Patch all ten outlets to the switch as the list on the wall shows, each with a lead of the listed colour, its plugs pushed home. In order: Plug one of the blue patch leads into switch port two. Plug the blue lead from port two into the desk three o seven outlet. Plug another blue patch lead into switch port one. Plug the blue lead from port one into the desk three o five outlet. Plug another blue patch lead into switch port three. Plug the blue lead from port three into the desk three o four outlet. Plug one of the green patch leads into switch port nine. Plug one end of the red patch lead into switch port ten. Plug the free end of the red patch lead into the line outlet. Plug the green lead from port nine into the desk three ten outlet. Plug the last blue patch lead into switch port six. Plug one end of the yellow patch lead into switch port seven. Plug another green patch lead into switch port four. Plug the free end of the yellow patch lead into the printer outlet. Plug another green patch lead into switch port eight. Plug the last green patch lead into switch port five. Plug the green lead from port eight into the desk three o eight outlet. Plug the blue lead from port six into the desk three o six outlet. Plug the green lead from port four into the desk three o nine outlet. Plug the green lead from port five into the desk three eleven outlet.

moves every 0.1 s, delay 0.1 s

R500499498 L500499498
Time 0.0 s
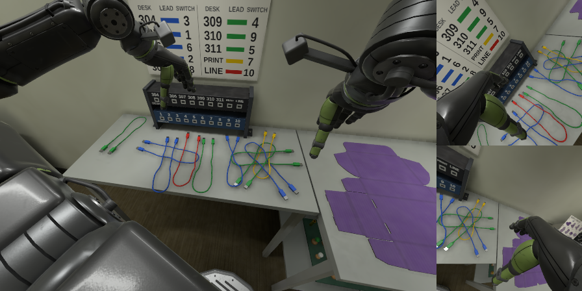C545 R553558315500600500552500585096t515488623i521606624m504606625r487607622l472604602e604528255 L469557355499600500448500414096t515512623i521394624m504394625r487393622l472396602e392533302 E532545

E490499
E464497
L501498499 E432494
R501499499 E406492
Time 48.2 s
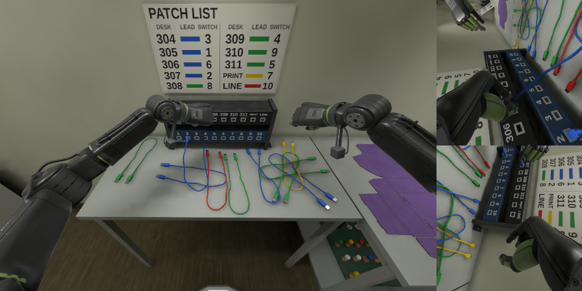C542 R574586372532571563411500545015t515525625i515567626m506543574r490540566l478539560e620573275 L481593387499565576400500499000t518464624i517449625m506456569r490459562l478460555e410580300 E500542

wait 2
L497499501t498493498i501504498r500501501l501501501
L496498500t497500499i500496500m500500502r500500502l500500502
L497499500t498508500i499488500m500500504r500501503l500500502
L497496497501499500500t497511500i498485500m500500505r500501503l500500502
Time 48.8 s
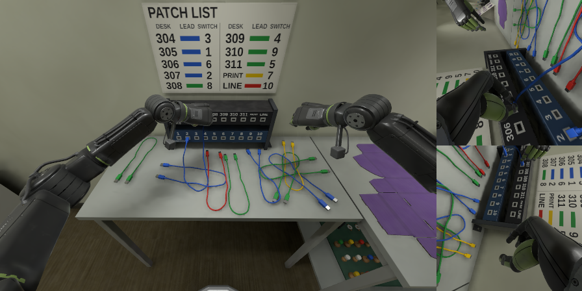C542 R574586372532571563411500545015t515525625i515567626m506543574r490540566l478539560e620573274 L481593386499565576400500498000t517463624i517446625m506456570r490459563l478460557e409580298 E500542

L497486484501496500500t498512501i498485500m500500503r500500502
L497477471500492500500t499506500r500500502l500500501
L492481476499487500500t500502500i500497500r500500501l500500501
L488492487499483499500i500501500
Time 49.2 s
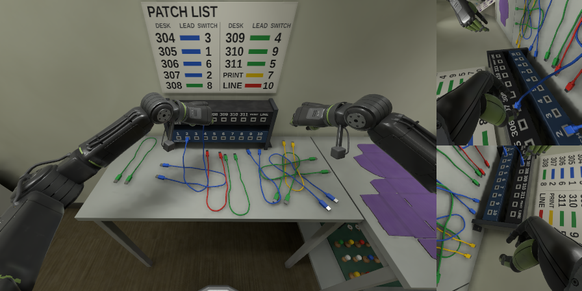C542 R574586371532571563411500545015t515525625i515567626m506543574r490540566l478539560e621573273 L479586378492564576401500489016t515475624i515431625m506456574r490460566l478460558e405578296 E500542

L486499494499482499500
L486500496499483499500i500501500l501501501
L486499496499483499500
L485499495499482499500
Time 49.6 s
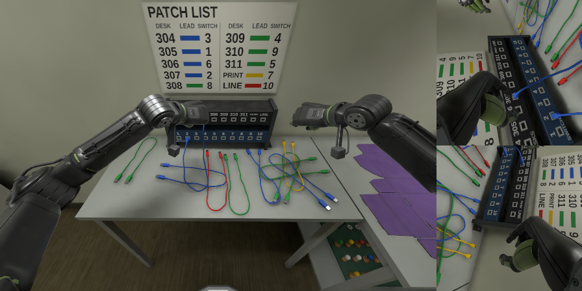C542 R574586371532571563411500545015t515525625i515567626m506543574r490540566l478539560e621573273 L473586375473566570407501463016t515475624i515432625m506457574r490460566l479461560e405580296 E500542

L485499495500482500500
L485500496500482500500
L486503496499483499500
L486507496499483499500
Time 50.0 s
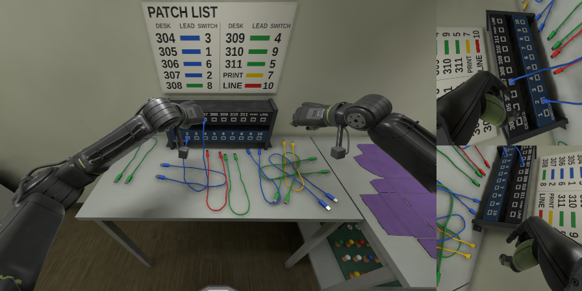C542 R574586371532571563411500545015t515525625i515567626m506543574r490540566l478539560e621573273 L466586373455567559421501439016t515475624i515432625m506457574r490460566l479461560e408581297 E500542

L485513497499482499500
L484520497499482499500
L484523497500483500500e505509499
L485523497500483499500e505508499
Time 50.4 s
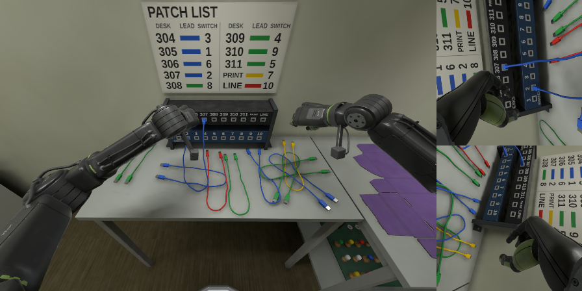C542 R574586371532571563411500545015t515525625i515567626m506543574r490540566l478539560e621573273 L459594371442568544440501420016t515475624i515432625m506457574r490460566l479461560e410585296 E500542

L485523497500482499500
L484523497499482499500
L484523496499483499500
L484523497500483499500
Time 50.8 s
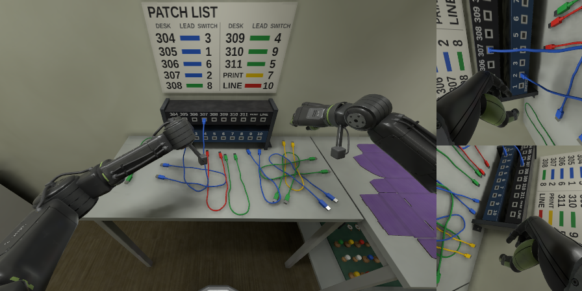C542 R574586371532571563411500545015t515525625i515567626m506543574r490540566l478539560e621573273 L451606369432569525467501406016t515475624i515432625m506457574r490460566l479461560e413589296 E500542

L484526498500484499500
L485528499500487499500
L487530499500491499500
L489529500500495500500
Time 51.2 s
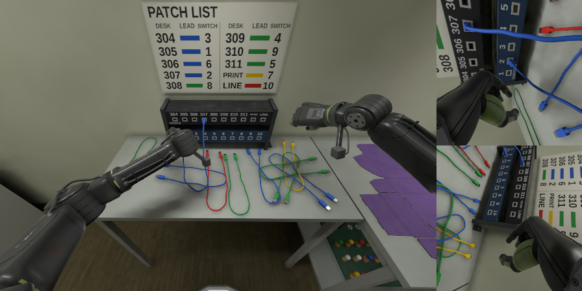C542 R574586371532571563411500545015t515525625i515567626m506543574r490540566l478539560e621573273 L445617368430570511485501401016t515475624i515432625m506457574r490460566l479461560e415595293 E500542

L490528501500497500500
L491527501500498500500
L494516500
L498505499
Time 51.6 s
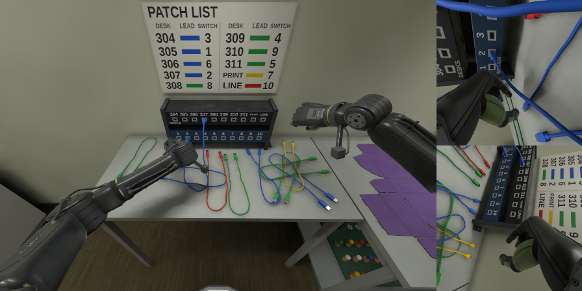C542 R574586371532571563411500545015t515525625i515567626m506543574r490540566l478539560e621573273 L441629368429570508490501401016t515475624i515432625m506457574r490460566l479461560e415599291 E500542

hold
hold
L496505497500500499500e496499499
L493511494499500498500
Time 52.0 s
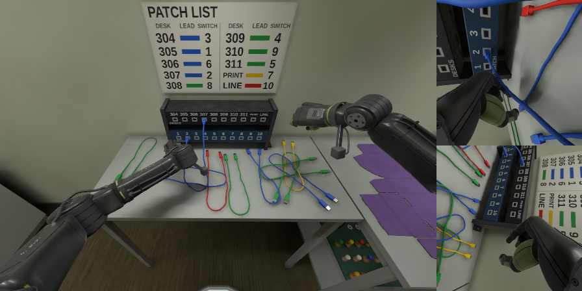C542 R574586371532571563411500545015t515525625i515567626m506543574r490540566l478539560e621573273 L441630368429570508490501401016t515475624i515432625m506457574r490460566l479461560e414599291 E500542

L492513495
L495512498
L497507499
hold
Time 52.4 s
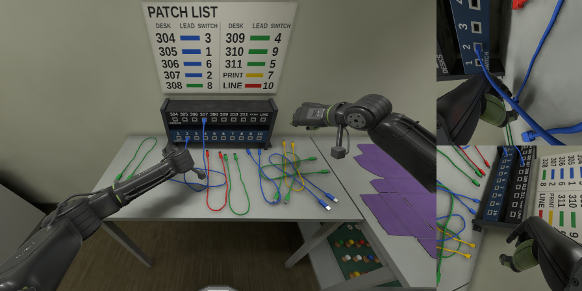C542 R574586371532571563411500545015t515525625i515567626m506543574r490540566l478539560e621573273 L439636367430571507490500401016t515475624i515432625m506457574r490460566l479461560e413600289 E500542

L500499499
hold
Lt501495500i500505500
hold
Li500505500
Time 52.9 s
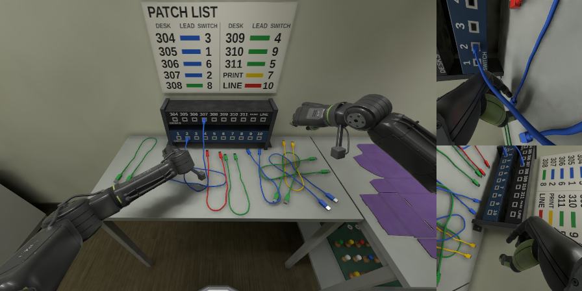C542 R574586371532571563411500545015t515525625i515567626m506543574r490540566l478539560e621573273 L439636367430571507490500401011t515472624i515435625m506457574r490460566l479461560e413600289 E500542

Lt500496500i500505500
Lt500496500i500505500
Lt500496500i500505500
Lt500496500i501505500
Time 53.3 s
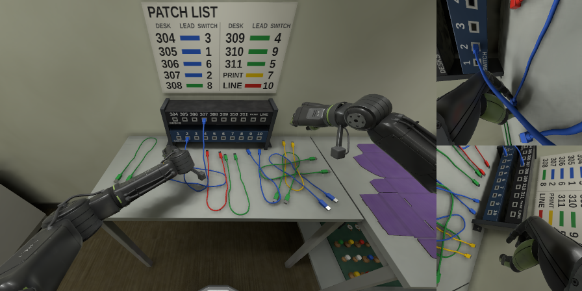C542 R574586371532571563411500545015t515525625i515567626m506543574r490540566l478539560e621573273 L439636367430571507490500401004t515468624i516441626m506457574r490460566l479461560e413600289 E500542

Lt500499500i500502500
Lt501493498i501508497m500500499r500500499l500500499
Lt502486495i503514494m500500497r500500497l500500497
Lt502481493i503518492l501500497
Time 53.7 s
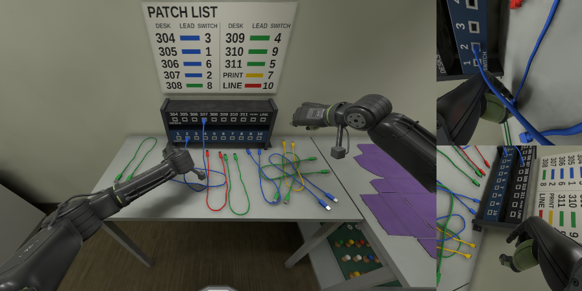C542 R574586371532571563411500545015t515525625i515567626m506543574r490540566l478539560e621573273 L439636367430571507490500401002t515467624i516443625m506456573r490460565l479461559e413600289 E500542

Lm500500497r500500497
Lm500500497r500500497l501499497
Lm500500497r500500497
Lm500500497r500500497
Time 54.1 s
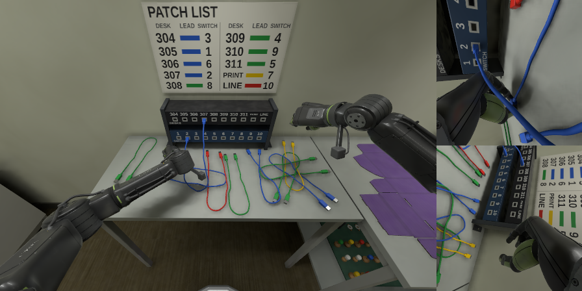C542 R574586371532571563411500545015t515525625i515567626m506543574r490540566l478539560e621573273 L439636367430571507490500401002t515466624i516443625m507456569r490460561l479460555e413600289 E500542

L500495499m500500497r500500497l500500498
L503477498500502500500
L508458498500504500500m500500497r500499497l500500498
L509452498500506500500
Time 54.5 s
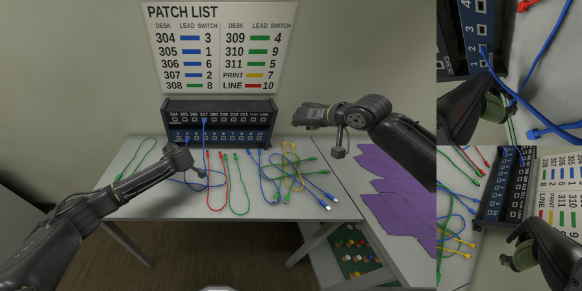C542 R574586371532571563411500545015t515525625i515567626m506543574r490540566l478539560e621573273 L441627367431571509487500401002t515466624i516443625m507456566r491460559l479460553e412598290 E500542

L509458497500509500500m500500497l500499498
L506471498500513500500
L503485500500516500500m500499498r499499499e483490496
L501492500500517500500
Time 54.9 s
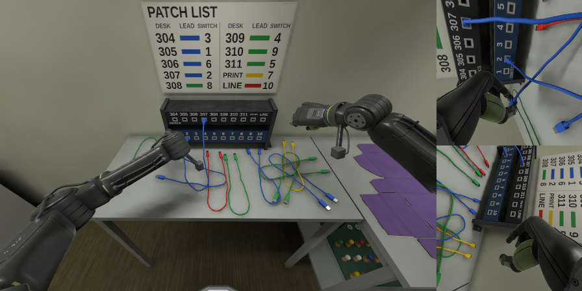C542 R574586371532571563411500545015t515525625i515567626m506543574r490540566l478539560e620573273 L444614367434571522468500405002t515466624i516443625m507456564r490459557l479459551e407592291 E500542

L501493500500518499500r499499499l500499500
L502494500500519499500
L501495500500518499500
L501495500500518499500r500499499
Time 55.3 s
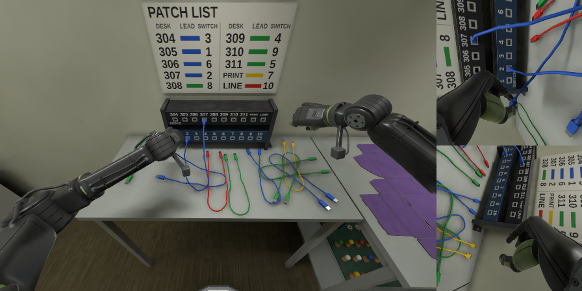C542 R574586371532571563411500545015t515525625i515567626m506543574r490540566l478539560e621573273 L446611369444572542440501420002t515466624i516443625m507455563r490458556l478458551e399590286 E500542

L501496501500518500500
L501497501500518500500
L501497501499518499500
L500497501499518499500
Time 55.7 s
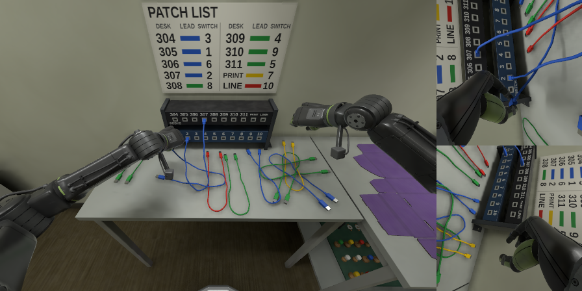C542 R574586371532571563411500545015t515525625i515567626m506543574r490540566l478539560e621573273 L447610370456572554423500437002t515466624i516443625m507455563r490457556l478458551e392587282 E500542

L500497501500518500500
L501498501500518500500
L501500501499518500500
L500500502499519500500
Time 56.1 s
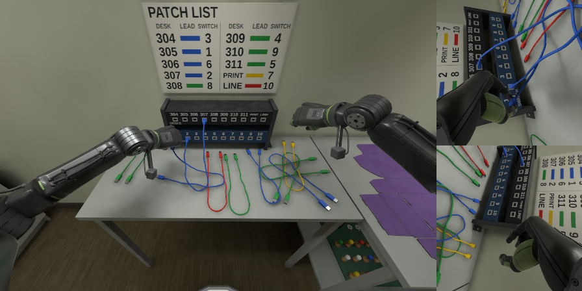C542 R574586371532571563411500545015t515525625i515567626m506543574r490540566l478539560e621573273 L448610371473573563408500460002t515466624i516443625m507455563r490457556l478458551e388582279 E500542

L500499503500518499500
L500500503500518499500
L500502506499518500500
L501507512500513500500
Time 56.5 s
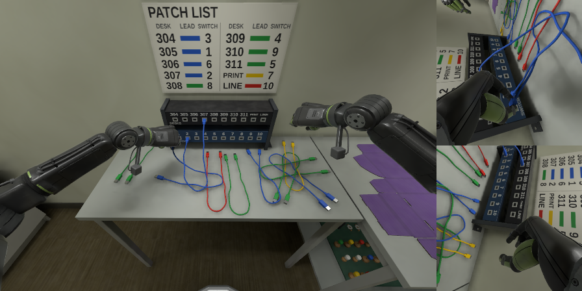C542 R574586371532571563411500545015t515525625i515567626m506543574r490540566l478539560e621573273 L449611374491573567401500487002t515466624i516443625m507455563r490457556l478458551e387579280 E500542

L501512518500509500500
L500515520500506500500
L500514520500504500500
L500509512
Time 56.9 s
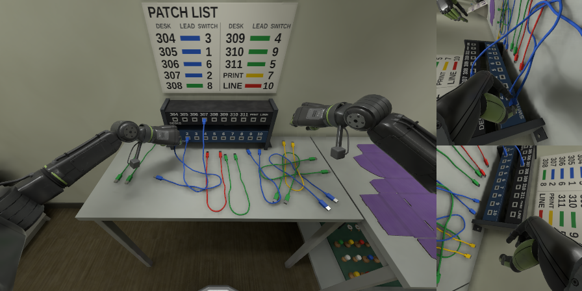C542 R574586371532571563411500545015t515525625i515567626m506543574r490540566l478539560e621573273 L449617383499574568400501497002t515466624i516443625m507455563r490457556l478458551e393582285 E500542

hold
hold
hold
hold
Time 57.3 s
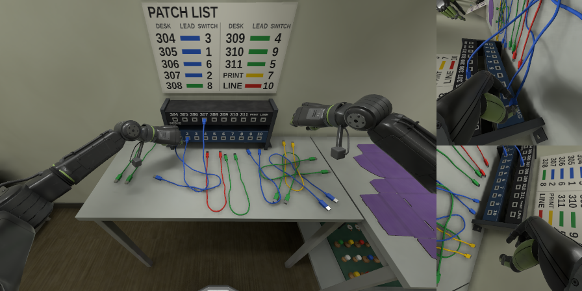C542 R574586371532571563411500545015t515525625i515567626m506543574r490540566l478539560e621573273 L449618384499573568400501498002t515466624i516443625m507455563r490457556l478458551e394583286 E500542

hold
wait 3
L501499502
L503499505t503483494i503516494
L503499506
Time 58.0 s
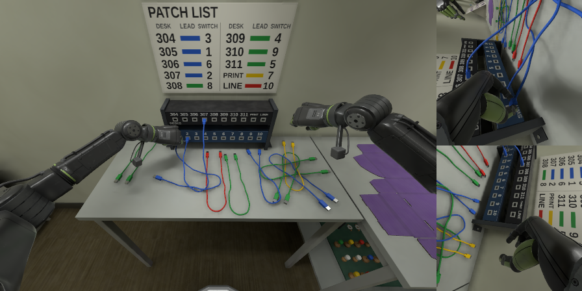C542 R574586371532571563411500545015t515525625i515567626m506543574r490540566l478539560e621573273 L450618385499574568400501498002t515466624i516443625m507455563r490457556l478458551e395583287 E500542

L500499505t503484495i503515495
L499499505t502485495
L500499504
hold
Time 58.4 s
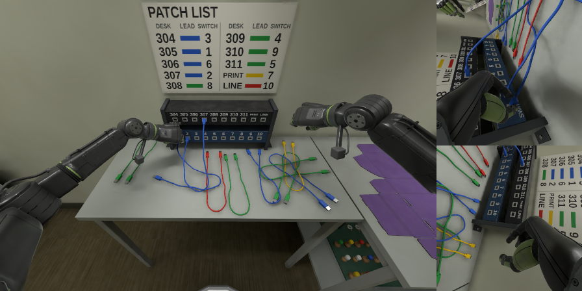C542 R574586371532571563411500545015t515525625i515567626m506543574r490540566l478539560e621573273 L450618387499574568400501498002t517465624i517442626m507455563r490457556l478458551e397583289 E500542

L499499501
hold
hold
L499499501t501481493i502520491
L498499502t503468485i505533482m500500501r500500501
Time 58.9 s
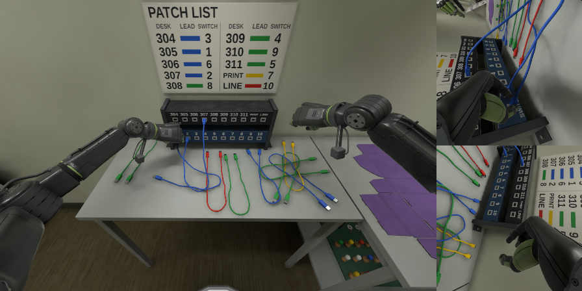C542 R574586371532571563411500545015t515525625i515567626m506543574r490540566l478539560e621573273 L450618388499574568400501498002t517465624i517442626m507455563r490457556l478458551e397583289 E500542

L498499502t505459476i509541473
L498499502t505458476
L498499502i510541472m500500499r500499499
L498499503i510542472
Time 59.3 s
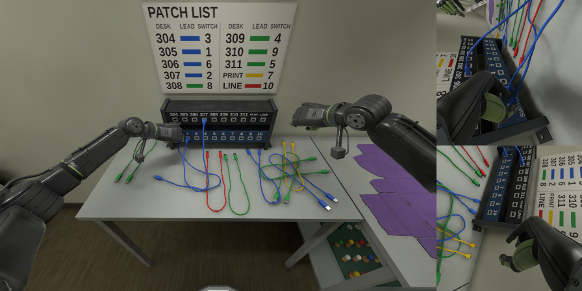C542 R574586371532571563411500545015t515525625i515567626m506543574r490540566l478539560e621573274 L450618388499574568400501498000t517464623i516442625m507455564r490458557l478458551e398583289 E500542

L499499505
L499499507
L499499509
L497499510
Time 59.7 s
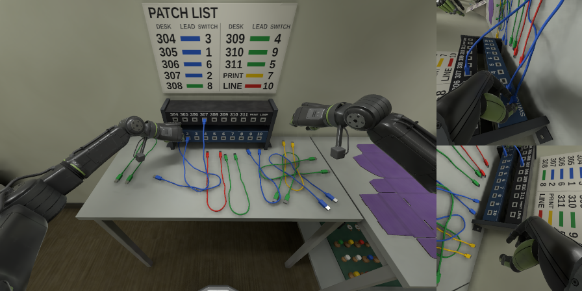C542 R574586372532571563411500545015t515525625i515567626m506543574r490540566l478539560e621573274 L450618390499574567400501498000t518463623i516441625m507455563r490457556l478458551e400583291 E500542

L497499509
L495499510
L495499511
hold
